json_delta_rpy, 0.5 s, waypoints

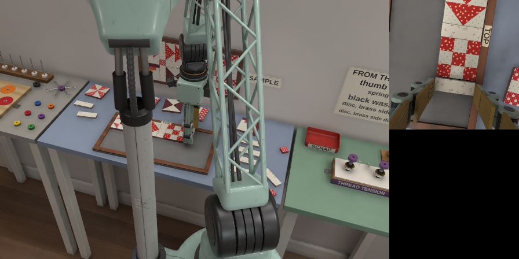R 498 262 46, 0 0 -100, 100 6 0, 75. Base. Camera -488 -31 972, 72 20 -67, 30 -95 3

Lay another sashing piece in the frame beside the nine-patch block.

{"arm": {"position": {"x": 0.2, "y": 1.9, "z": -9.3}, "rotation": {"roll": 0.0, "pitch": -0.2, "yaw": -0.1}, "grip": 0.48}}
